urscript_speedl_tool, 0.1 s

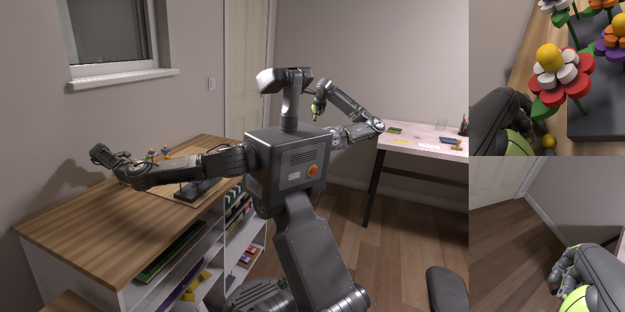R 429 401 1428, 0 100 0, 17 0 99, 19, tips 17 23 106, 17 71 108, 6 43 74, -10 40 66, -21 39 60. L -499 626 1133, 14 99 -1, -4 -1 -100, 14, tips 17 -27 106, 17 -67 107, 6 -44 74, -10 -40 66, -21 -39 60. Base. Camera 637, 0 40 92, 100 -1 0

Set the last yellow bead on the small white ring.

speedl(in_tool([0.000, 0.000, 0.000, 0.00, 0.00, 0.00]), a=5) # right
rq_move(205) # right
set_thumb([0.000, 0.000, 0.000]) # right
set_index([0.000, 0.000, 0.000]) # right
set_middle([0.000, 0.000, 0.000]) # right
set_ring([0.000, 0.000, 0.000]) # right
set_little([0.000, 0.000, 0.000]) # right
speedl(in_tool([0.000, -0.001, 0.005, 0.00, 0.00, 0.00]), a=5) # left
rq_move(218) # left
set_thumb([0.000, 0.000, 0.000]) # left
set_index([0.000, 0.000, 0.000]) # left
set_middle([0.000, 0.000, 0.000]) # left
set_ring([0.000, 0.000, 0.000]) # left
set_little([0.000, 0.000, 0.000]) # left
set_base([0.000, 0.000, 0.00])
